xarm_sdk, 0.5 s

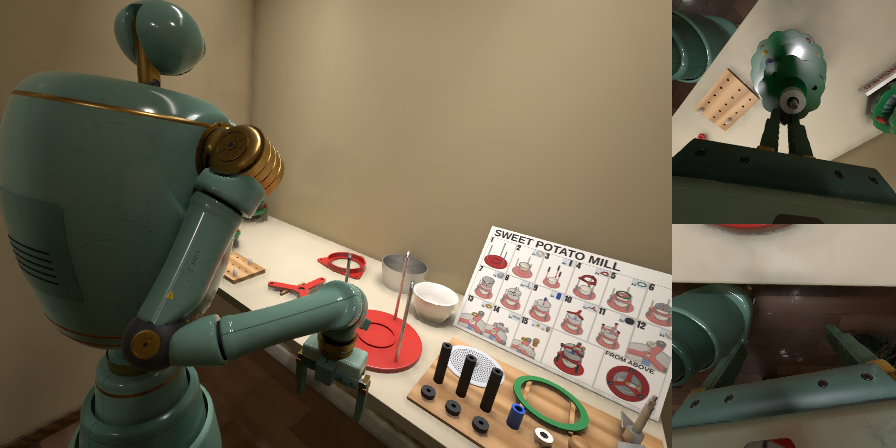R 60 -450 -1, 0 0 -100, 0 -100 0, 110. L 476 203 215, 0 -1 -100, 94 35 0, 13. Base. Camera -387 -610 508, 87 37 -32, 42 -90 11
right.set_servo_cartesian([60.2, -449.8, -0.6, -180.0, 0.0, 0.0])
right.set_gripper_position(850)
left.set_servo_cartesian([476.0, 202.8, 215.0, -180.0, 0.4, 110.5])
left.set_gripper_position(98)
base.move(0.0, 0.0, 0.0)

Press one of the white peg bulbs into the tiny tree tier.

right.set_servo_cartesian([60.3, -449.7, -0.5, -180.0, 0.0, 0.0])
left.set_servo_cartesian([475.4, 202.5, 203.7, -180.0, 0.3, 110.5])
left.set_gripper_position(0)
base.move(0.0, -0.1, 0.0)
